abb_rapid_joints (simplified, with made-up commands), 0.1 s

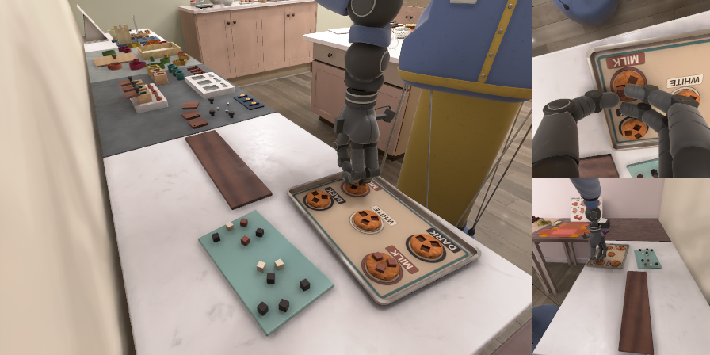R joints 102 30 -113 121 -70 1 125, 617 -91 813, 0 1 -100, 60 80 0, 3, tips 0 -15 159, 15 13 161, -15 9 159. Torso joints 619. Camera 1164 145 1219, -60 -55 -58, -66 75 -5
MoveAbsJ [102.4,30.4,-113.2,121.1,-70.0,0.6,125.5], v10, fine, tool0;
g_MoveTo 3.4;
Set_thumb [0.0,-14.7,158.8];
Set_index [15.2,13.4,161.0];
Set_middle [-15.2,8.9,159.1];
Set_torso [618.8];

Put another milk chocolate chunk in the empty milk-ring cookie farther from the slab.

MoveAbsJ [102.0,30.3,-113.3,120.9,-69.8,0.1,125.5], v40, fine, tool0;
g_MoveTo 0.0;
Set_thumb [0.0,-11.6,157.7];
Set_index [15.2,7.5,158.0];
Set_middle [-15.2,8.7,159.0];
